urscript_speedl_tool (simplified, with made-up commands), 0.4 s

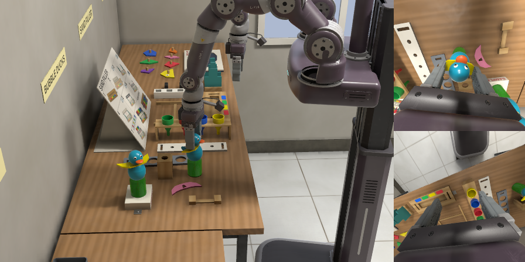R 143 710 1737, 0 100 0, -17 0 -99, 88. L -22 829 1441, 1 100 0, -30 0 -95, 63. Base. Camera 963, -1 48 88, 100 1 0

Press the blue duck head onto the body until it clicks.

right: speedl(in_tool([0.000, 0.000, 0.000, 0.00, 0.00, 0.00]), a=5)
right: rq_move(17)
left: speedl(in_tool([0.002, -0.001, -0.010, 0.00, 0.00, 0.00]), a=5)
left: rq_move(85)
set_base([0.000, 0.000, 0.000])
